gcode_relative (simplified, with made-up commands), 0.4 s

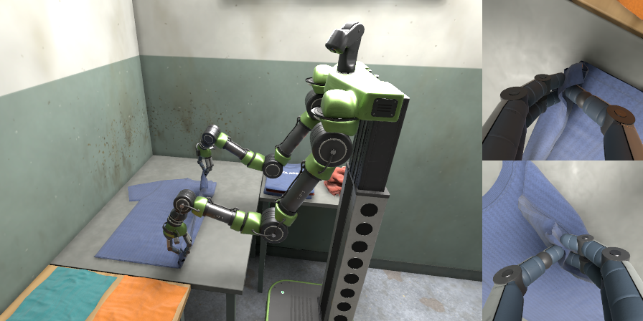R 625 -241 985, -5 0 -100, -85 53 5, 0, tips 0 -6 144, 12 6 145, -12 8 146. L 588 257 884, -22 0 -98, 92 35 -20, 0, tips 0 10 145, 12 -4 147, -12 -7 147. Base. Camera 235 1102 1760, 13 -88 -46, -99 -15 2

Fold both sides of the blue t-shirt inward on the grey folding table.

T2 G91 G1 X0.6 Y1.2 Z-1.5
